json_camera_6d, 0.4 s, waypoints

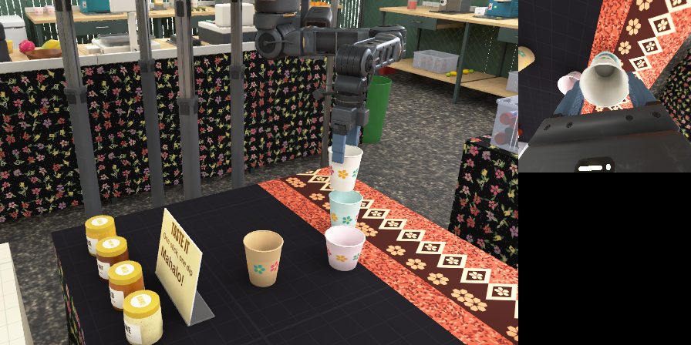R 212 -50 1189, -1 91 41, 53 -34 78, 75. Camera 658, 1 -91 -41
{"arm": {"position": [0.212, -0.050, 1.189], "rotation": [-0.851, -0.224, 0.475, 0.526, -0.342, 0.779], "gripper": 0.075}}

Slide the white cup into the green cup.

{"arm": {"position": [0.221, -0.043, 1.186], "rotation": [-0.840, -0.230, 0.491, 0.542, -0.339, 0.769], "gripper": 0.074}}
